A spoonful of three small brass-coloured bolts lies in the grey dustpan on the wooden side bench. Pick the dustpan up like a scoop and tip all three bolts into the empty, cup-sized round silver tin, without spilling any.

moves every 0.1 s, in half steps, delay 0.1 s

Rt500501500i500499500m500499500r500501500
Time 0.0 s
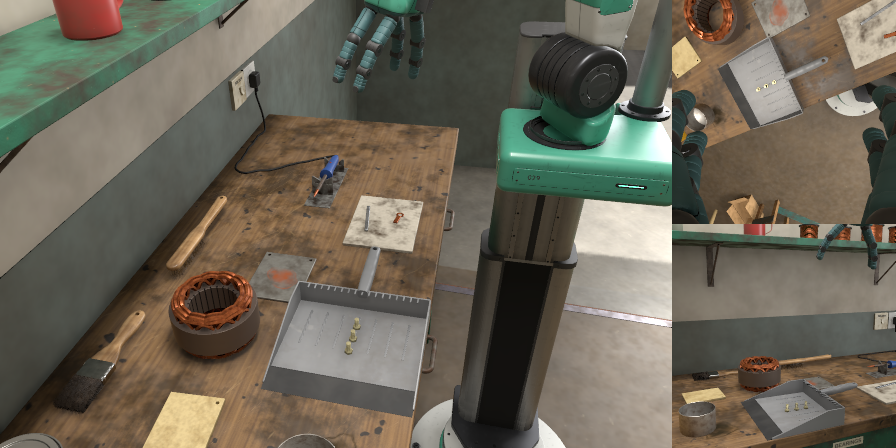C534 R517576460477597497560516578126t518426647i518574647m482574647r482426647e599490483

R500506500499496498500t500512500i500488500m500488500r500512500
R500514503498490497500
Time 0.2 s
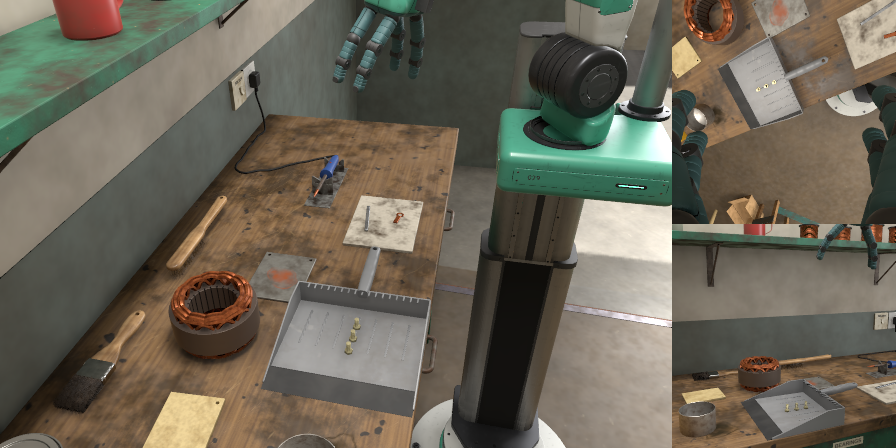C534 R517576460477597497560516578126t518427647i518573647m482573647r482427647e599490483

R498526507496482495500t500510499i500490499m500490499r500510499
R496536508495474494500t500507499i500490499m500490499r500510499
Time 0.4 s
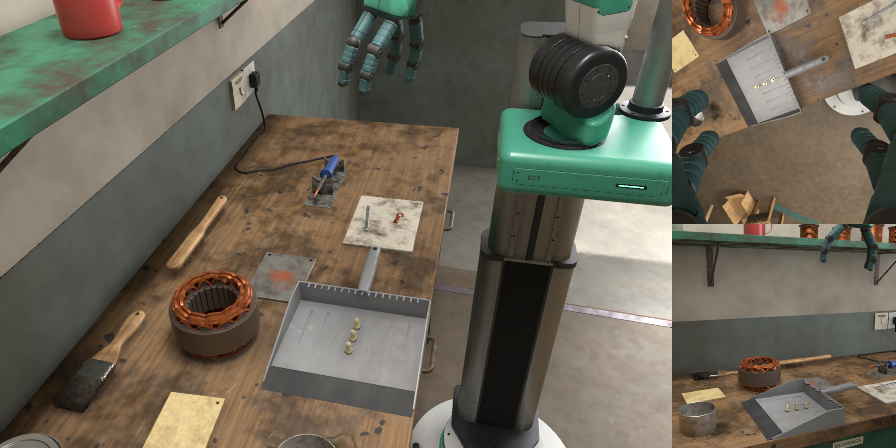C534 R517578460478598495556516581109t518437647i518562647m482562647r482438647e599490483

R496544508494468492500t500506500i500489500m500489500r500511500
R496550508491466492500t500506500i500488500m500488500r500512500
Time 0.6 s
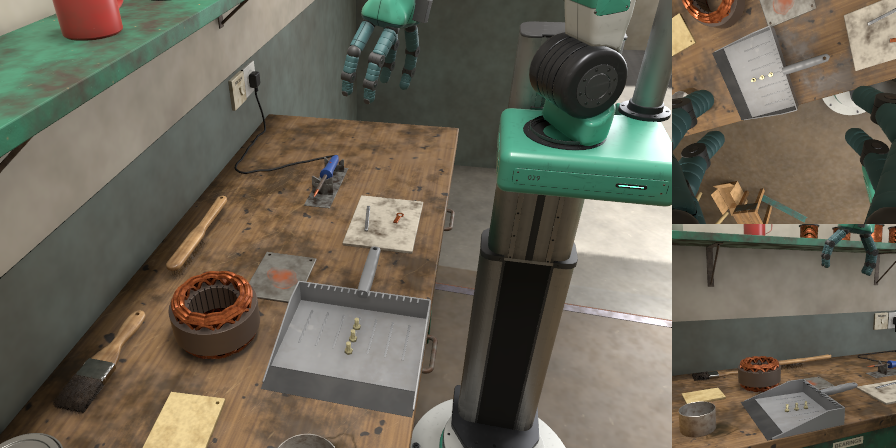C534 R517582461482598491548517586099t518442646i518557646m482557646r482443646e596490482

R497554510488464494500t500506500i500488500m500488500r500512500
R497556510488462497500t500507500i500488500m500488500r500512500
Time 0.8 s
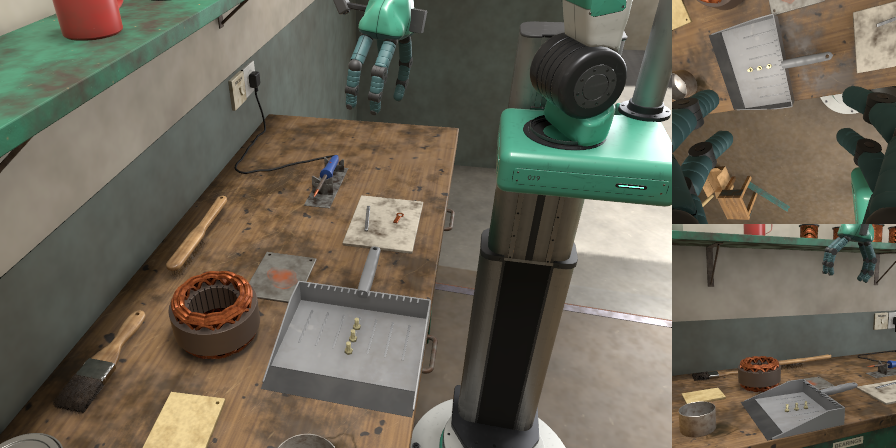C534 R516587461486598486538518591089t518445646i518550647m482550647r482450647e592490482

R496556511487462500500t500508500i500488500m500488500r500512500
R496558511487462502500t500509500i500490500m500490500r500510500
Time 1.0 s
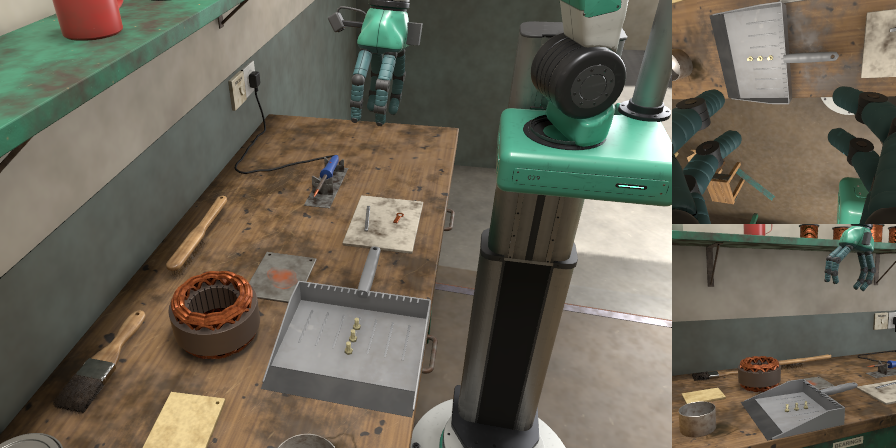C534 R516593462489597480526522594077t518450646i518542647m482542647r482458647e587491482

R497560510488462504500t500509500i500495500m500495500r500505500
R497560510488464507500t500509500i500497500m500497500r500504500
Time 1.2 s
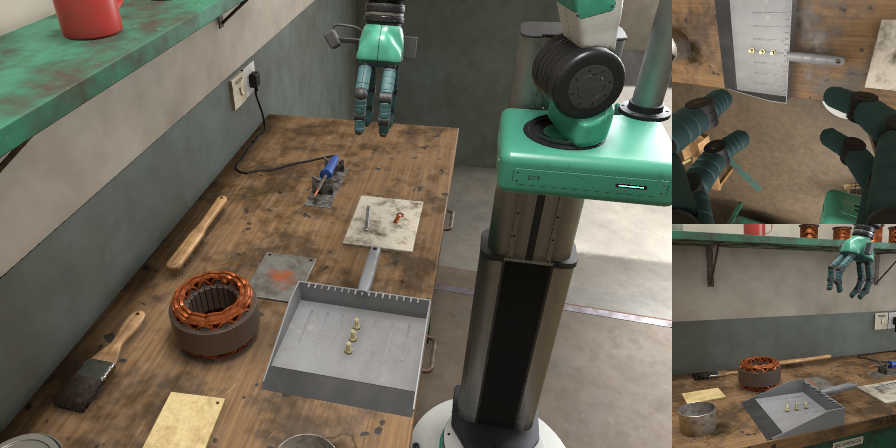C534 R516599463491596474513527595065t518455646i518536647m482536647r482464647e582491482

R496560508489464508500t500501500i500498500m500498500r500502500
R498562507491462512500t500509499i500484497m500484497r500516497
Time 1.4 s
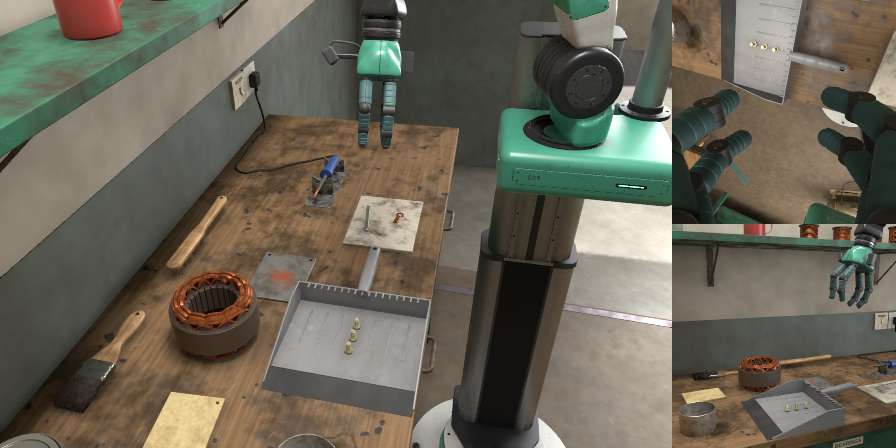C534 R516606464493595468500532595059t518461646i518535647m482535647r482465647e576493483

R498562507492462513500t500505500i500499500m500499500r500501500
R498560507494464515500
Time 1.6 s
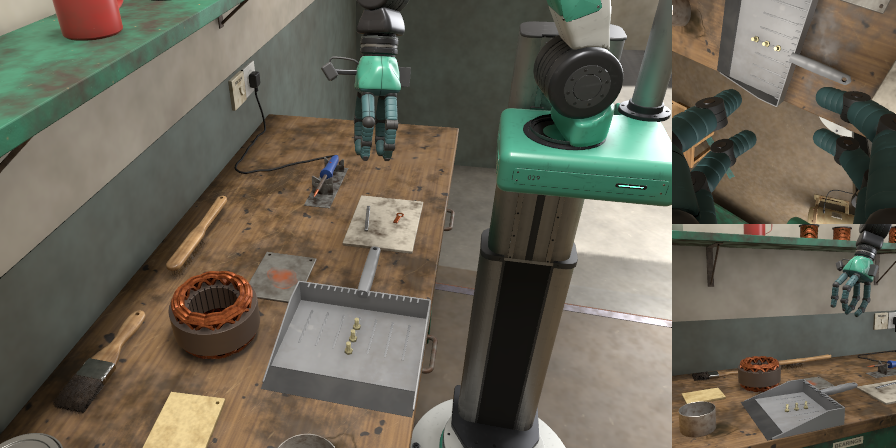C534 R515612464493593465486534593048t518464646i518528645m482528645r482472645e569495484

R498560507495464514500r500493501
R498558504496462515500
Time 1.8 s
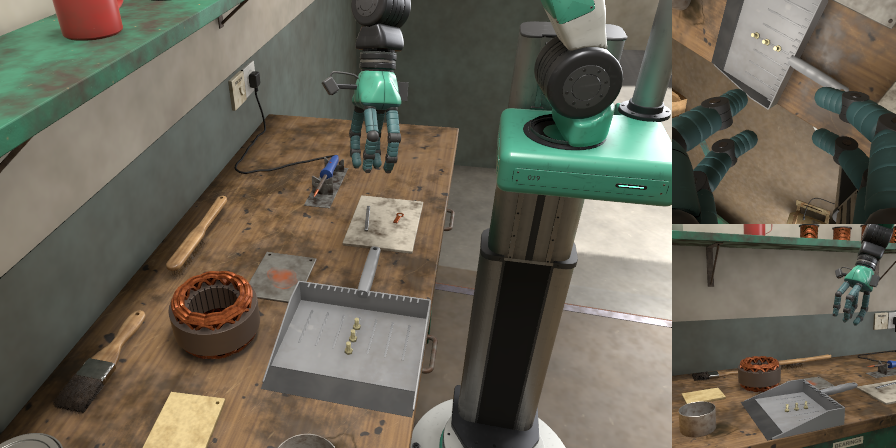C534 R515618465494592462473535589050t518466646i518532646m482532646r482468646e563497486

R498558504499462516500
R500558503500464517500
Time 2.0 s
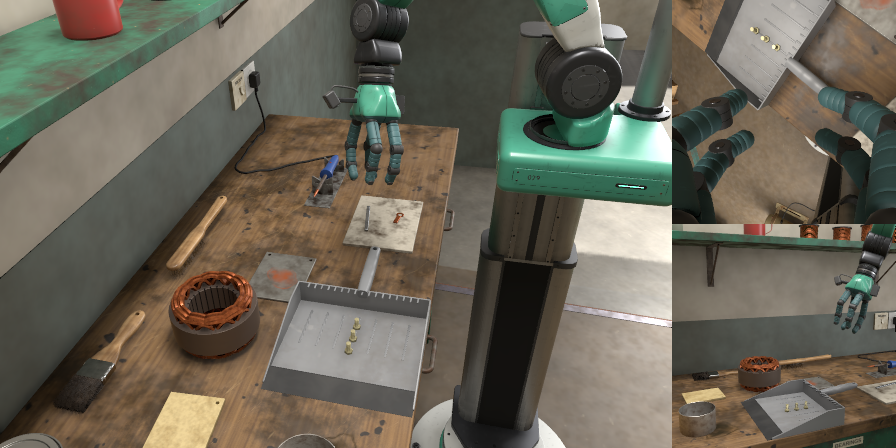C534 R515624465494591460459535584052t518466646i518534647m482534647r482467646e556500487

R498554501503464518500
R497552500505462516500
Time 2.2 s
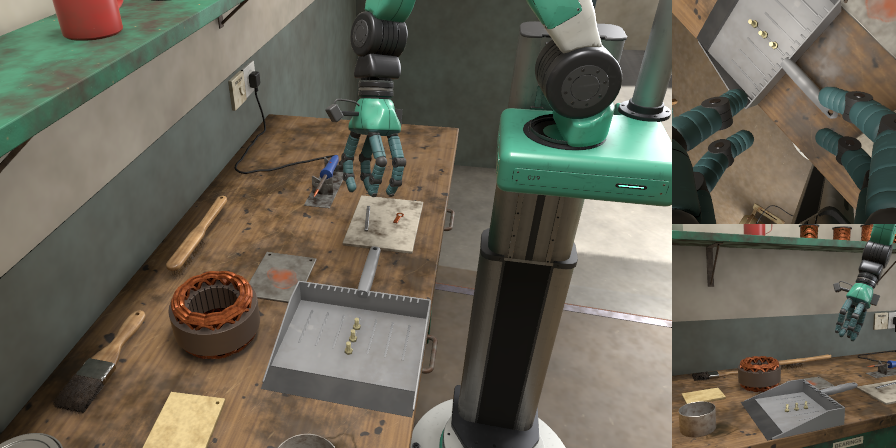C534 R515630466494591459447532579052t518466646i518534647m482534647r482466646e551503488

R497550500505462516500
R497550500505464514500
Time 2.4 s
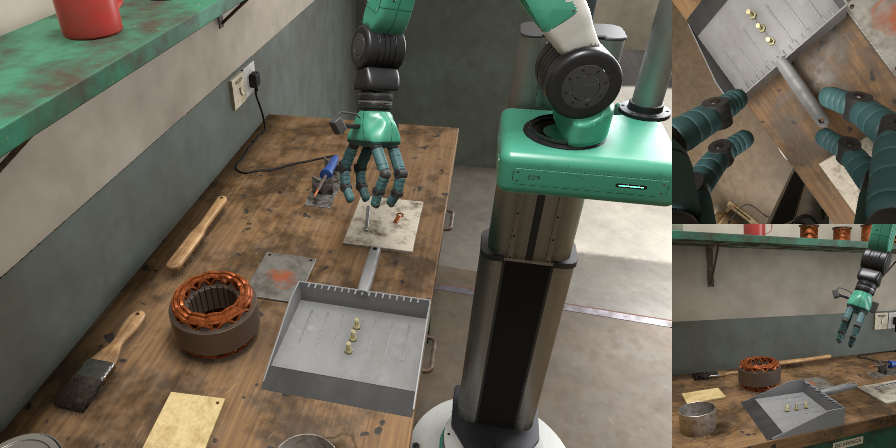C534 R514636466494592460435527571052t518466646i518534647m482534647r482466646e546507488

R499548498505464514500
R499546496508464514500
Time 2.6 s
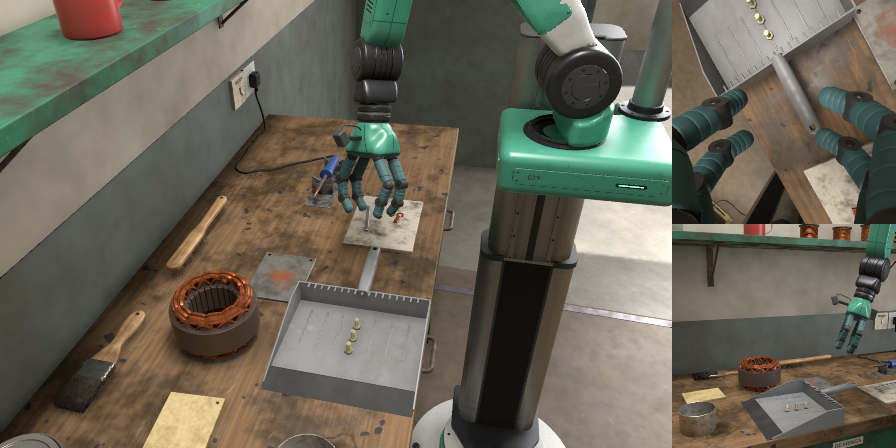C534 R514641466495592461425522563052t518466646i518534647m482534647r482466646e541510488

R498546494508462514500
R498544494507462512500
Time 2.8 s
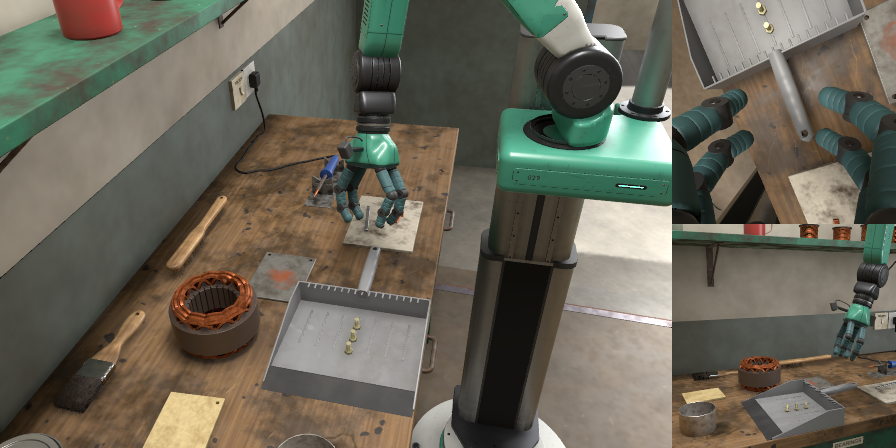C534 R514646465495593463417517553052t518466646i518534647m482534647r482466646e537514488

R498540494508464511500
R498536491508466511500
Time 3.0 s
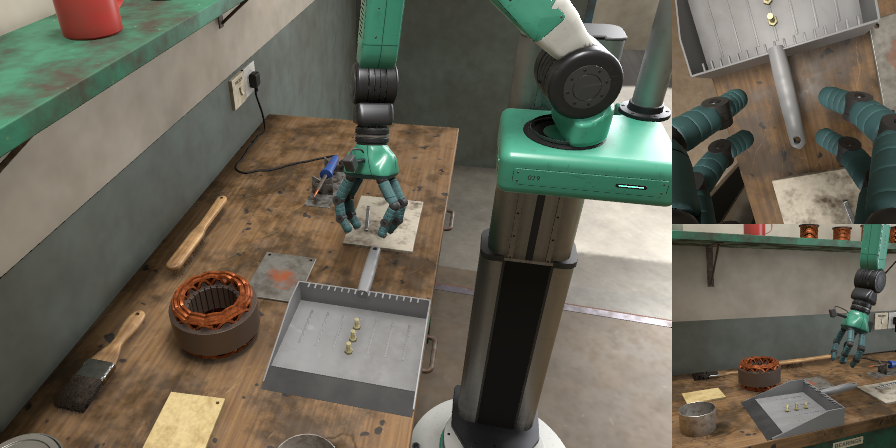C534 R514650465496593464410512542052t518466646i518534647m482534647r482466646e533517487

R498530491506472508500
R500522493504480505500
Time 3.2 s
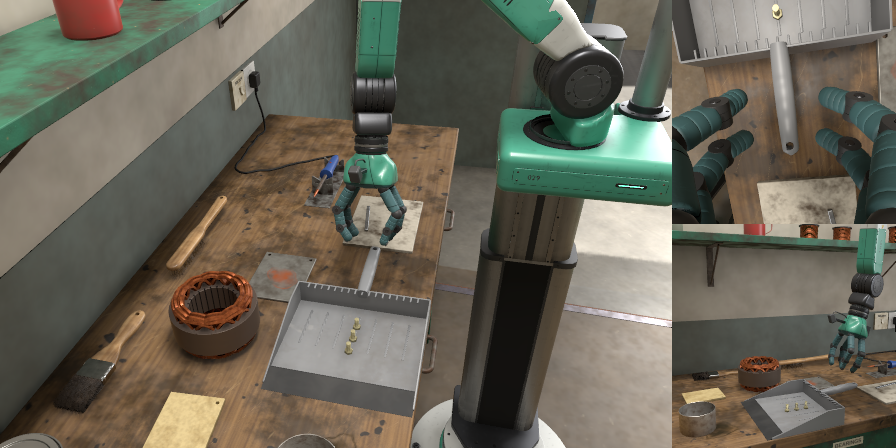C534 R514654464497594467405508531052t518466646i518534647m482534647r482466646e530520485

R500512497502488503500
hold
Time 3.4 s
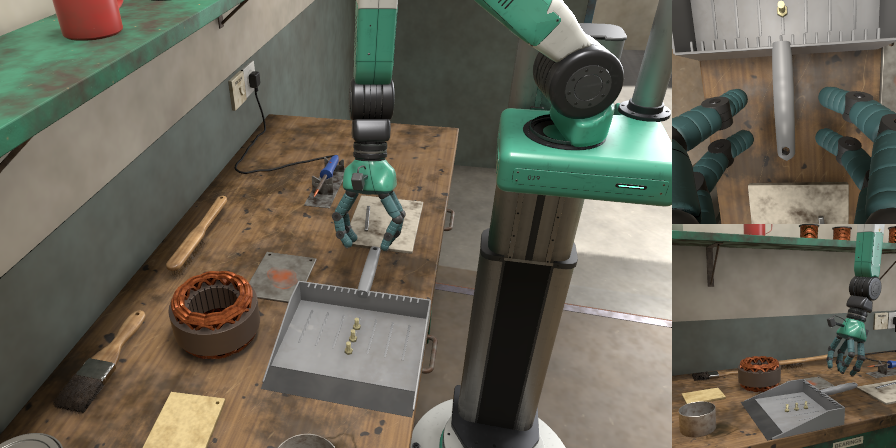C534 R514656463498595468403506525052t518466646i518534647m482534647r482466646e528522484

R500500500
hold
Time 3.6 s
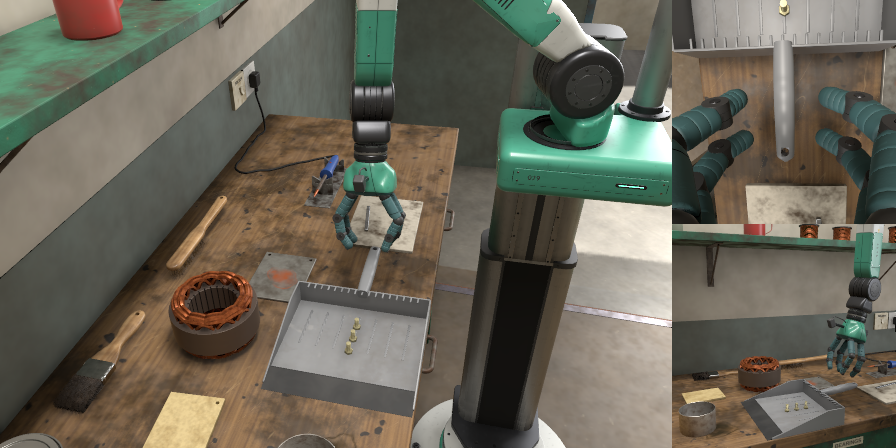C534 R514656463497595468403505524052t518466646i518534647m482534647r482466646e528522483

Rt500501500i500499500m500499500r500501500
R499510496t500505500i500495500m500495500r500505500
R498526491
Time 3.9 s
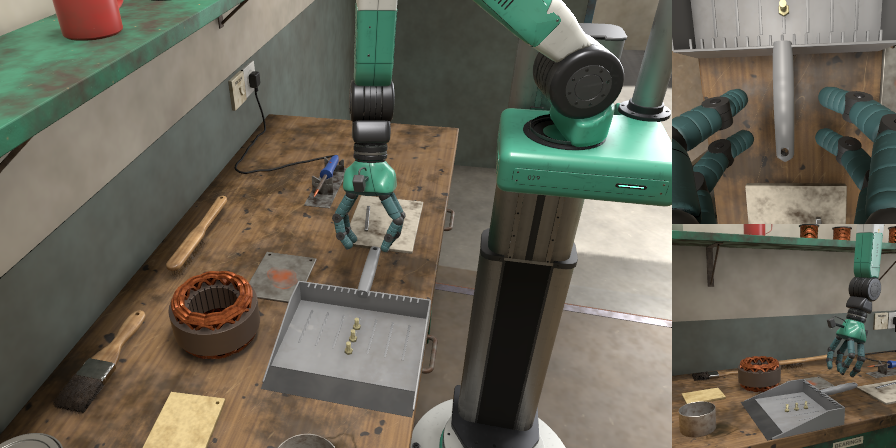C534 R514656463497595468403505524051t518466646i518533647m482533647r482467646e528522483

R498542487t500505500i500495500m500495500r500505500
R497556482t500505500i500495500m500495500r500505500
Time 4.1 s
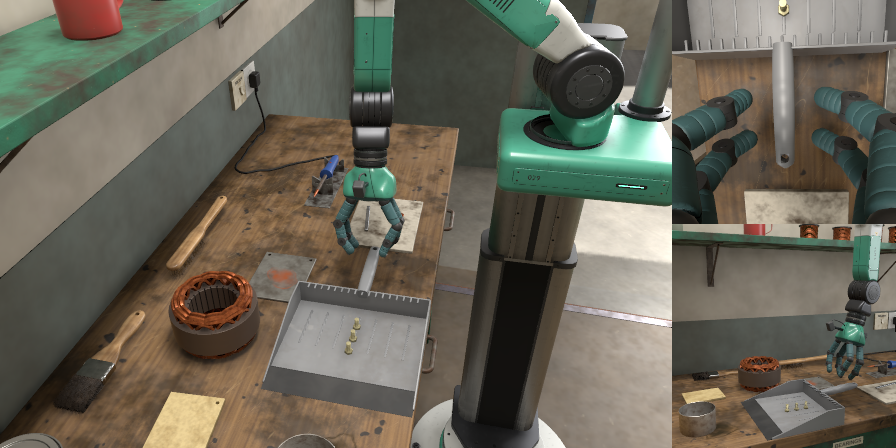C534 R514660462497595468403506524044t518470647i518530647m482530647r482470646e526524483

R499556481501498502500t500505500i500495500m500495500r500505500
R498546484t500505500i500495500m500495500r500505500
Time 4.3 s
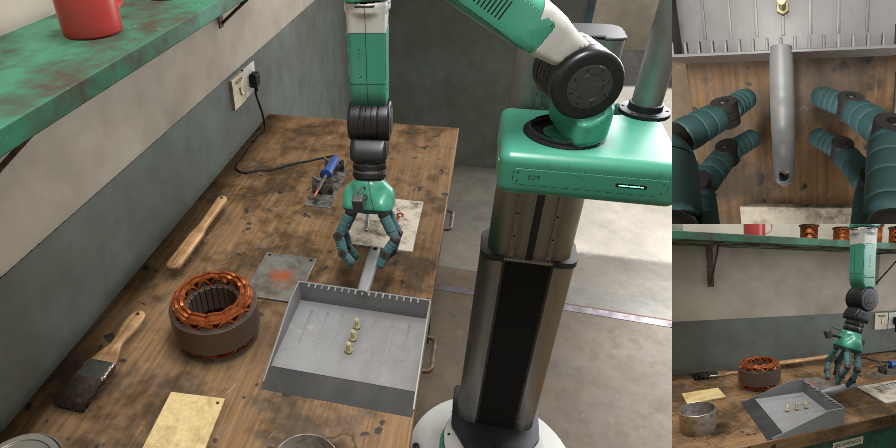C534 R513666460498595468403506524038t518473646i518527647m482527647r482473646e522529481

R498528491t500505500i500495500m500495500r500505500
R499512496t500505500i500495500m500495500r500505500
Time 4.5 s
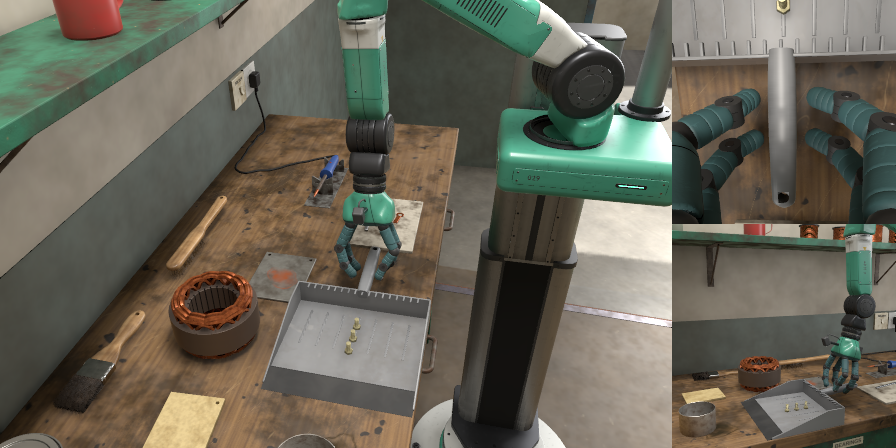C534 R513670459497595469403505523032t518476646i518524647m482524647r482476646e519534479

Rt500505500i500495500m500495500r500505500
Rt500505500i500495500m500495500r500505500
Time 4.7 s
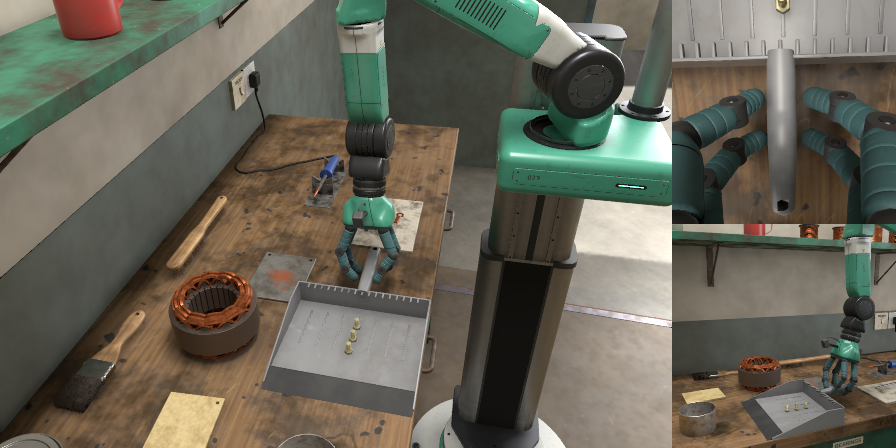C534 R513671458497595469403505523026t518479646i518521647m482521647r482479646e518536478

Rt500502500i500495500m500495500r500505500
Rt500499500i500495500m500495500r500505500
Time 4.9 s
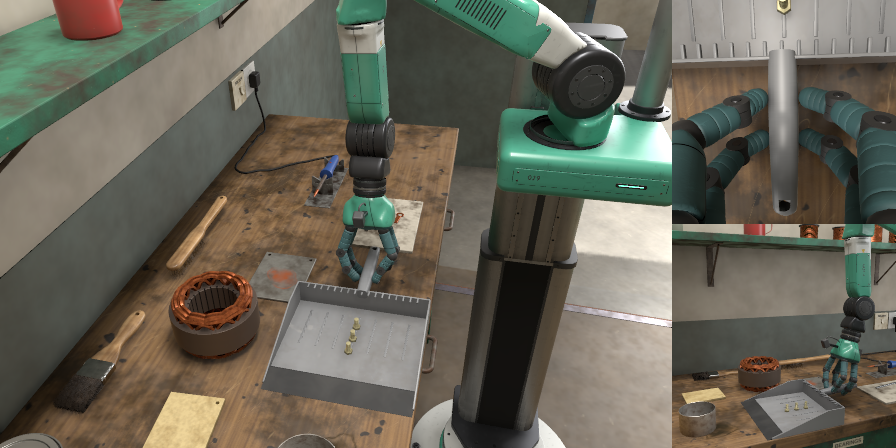C534 R513671458497595469403505523021t518482647i518519647m482519647r482482646e518536478

Rt500501500i500499500m500499500r500501500
Rt500514494i500482492m500482492r500518492
Rt500526488i500466481m500466481r500534481
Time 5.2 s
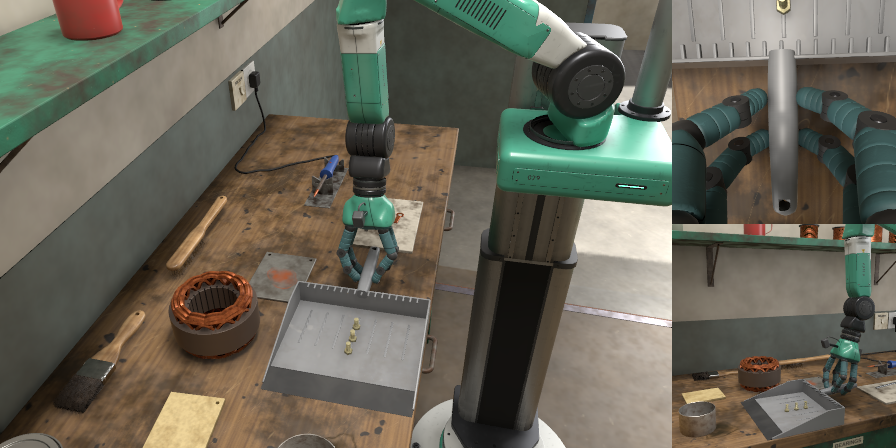C534 R513671458497595469403505523021t518481647i518517647m482518647r482482647e518536478

Rt500532482i500458471m500457471r500543471
Rt500530483i500459472m500458472r500541473
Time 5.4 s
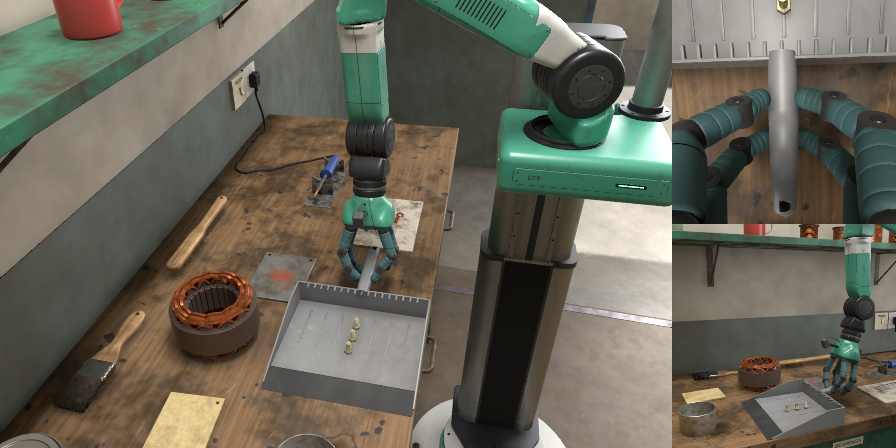C534 R513671458497595469403505523016t518484646i518515646m482516646r482484646e518536478

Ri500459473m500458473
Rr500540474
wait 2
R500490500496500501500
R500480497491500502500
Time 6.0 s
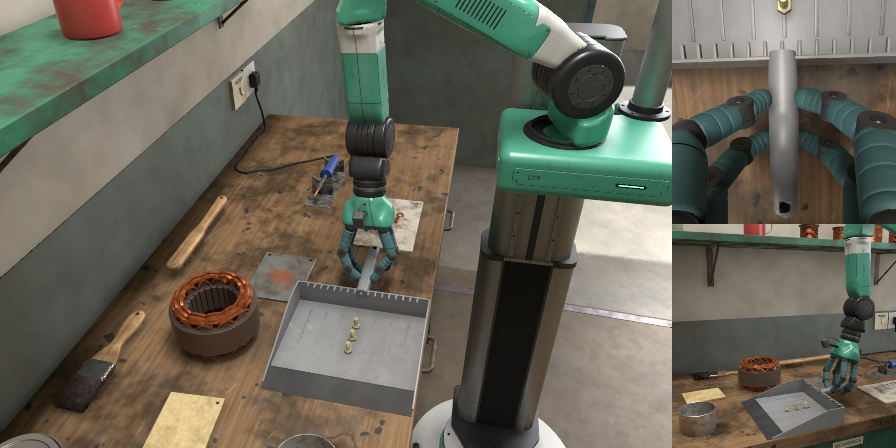C534 R513671458497595469403505523015t518484646i518515646m482516646r482485645e518536478

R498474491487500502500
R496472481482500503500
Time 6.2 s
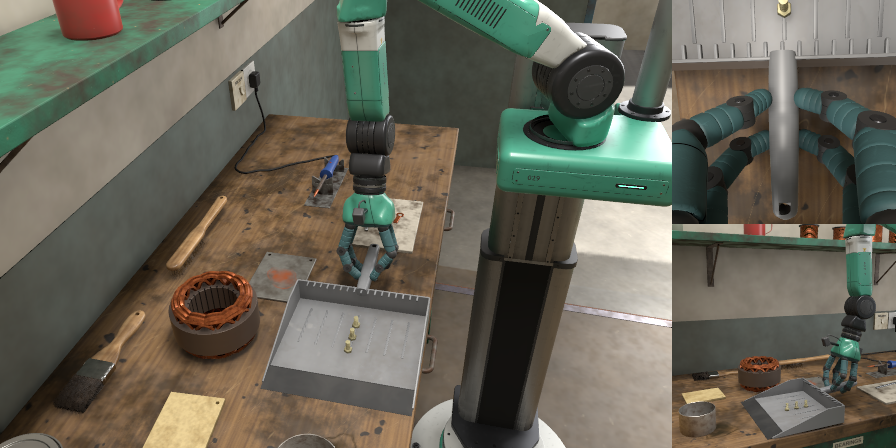C534 R513669458497594466403505523015t518484646i518515646m482516646r482485645e518535479

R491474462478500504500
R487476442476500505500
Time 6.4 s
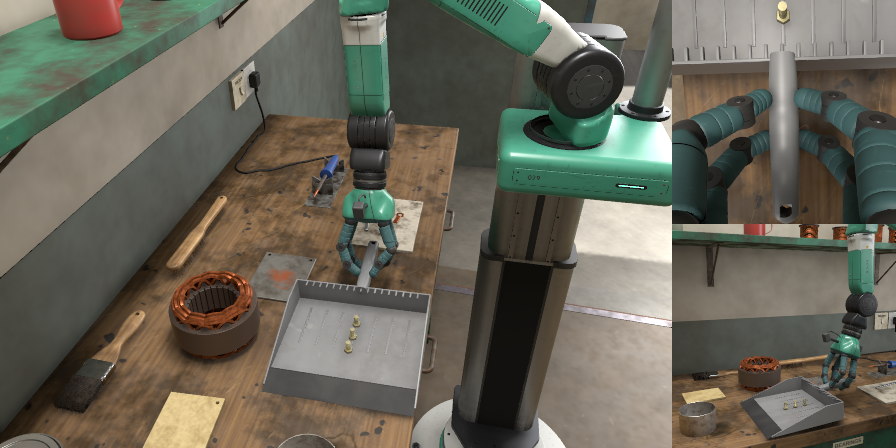C534 R512666456496592461403505523014t519485645i518515646m482516646r482485645e519533480

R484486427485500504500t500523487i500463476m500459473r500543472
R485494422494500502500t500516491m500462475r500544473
